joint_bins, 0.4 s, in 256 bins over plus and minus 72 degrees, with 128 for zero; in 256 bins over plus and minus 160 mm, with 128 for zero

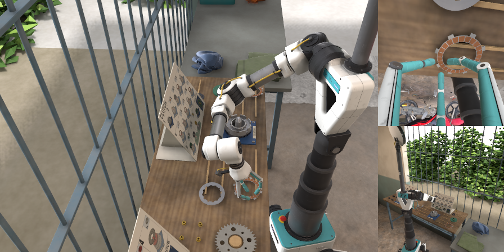R joints 57 13 -75 88 -105 99 22, 350 92 38, -31 4 -95, -63 -76 17, 31, tips 0 -22 200, 19 11 200, -19 11 199. Torso joints 460. Base. Camera 683 931 1257, -9 -72 -68, -98 17 -5

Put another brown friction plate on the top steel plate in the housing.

130 130 126 135 125 128 126 62 128 123 128 132 130 128 124 130 128 128 128 128 128
